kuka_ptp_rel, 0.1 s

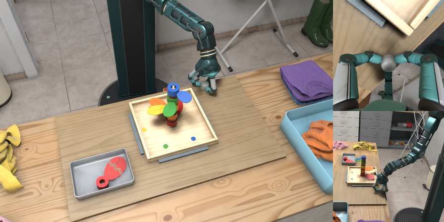R joints -37 14 68 -21 -47 -146, 445 243 19, 0 0 -100, -97 -23 0, 32, tips 0 -25 136, 21 12 137, -20 12 137. Torso joints 827. Camera 1278 -95 966, -61 13 -78, 18 98 3

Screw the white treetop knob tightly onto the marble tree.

PTP_REL {A1 0.00, A2 -0.04, A3 0.07, A4 0.01, A5 -0.02, A6 -0.01}
GRIP(14.6)
SET_thumb({thumb_x 0.0, thumb_y 1.4, thumb_z -0.6})
SET_index({index_x -1.9, index_y -1.0, index_z -0.9})
SET_middle({middle_x 1.7, middle_y -1.1, middle_z -1.1})
